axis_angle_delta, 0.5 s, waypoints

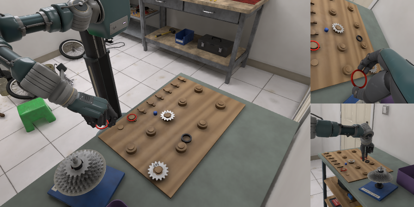R 410 -452 170, 2 1 -100, 76 65 2, 36, tips 16 22 124, 24 74 125, 7 73 125, -10 42 56, -22 42 51. Base. Camera 815 -719 653, -42 61 -67, 84 55 -4

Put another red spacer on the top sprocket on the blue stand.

position: 1.4 -11.2 1.9; rotation: -0.03 0.00 -1.00 5.5; gripper: 2.2; thumb: 0.1 1.3 -0.2; index: -0.1 -0.7 -0.1; middle: 0.0 -0.5 -0.1; ring: 0.0 0.0 0.0; little: 0.0 0.0 0.0
base: 0.0 0.0 0.0
